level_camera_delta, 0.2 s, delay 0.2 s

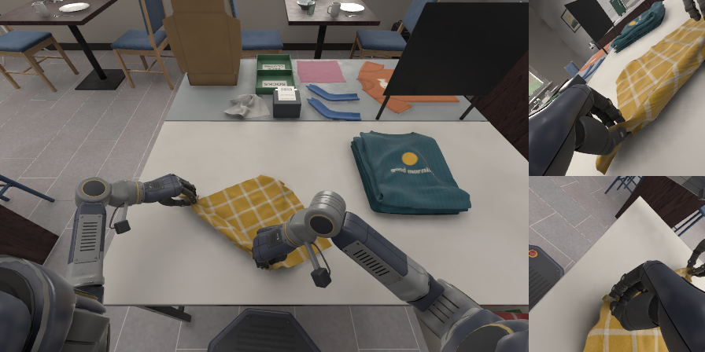R 19 582 174, 8 100 1, -99 8 -9, 0, tips 15 48 121, 22 59 126, 4 52 123, -12 53 122, -28 54 109. L -232 584 354, 33 93 17, -82 37 -44, 0, tips 17 -44 122, 21 -59 126, 4 -57 125, -13 -53 122, -28 -55 109. Base. Head 5 52. Camera 1430, 0 79 61, 100 0 0

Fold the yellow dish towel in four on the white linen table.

R500500500500500500501t503511495i498488496m500500500r500500500l500500500 L500500500500500500511t499512502i500499500m500498500r500493500l500493500 B500500500
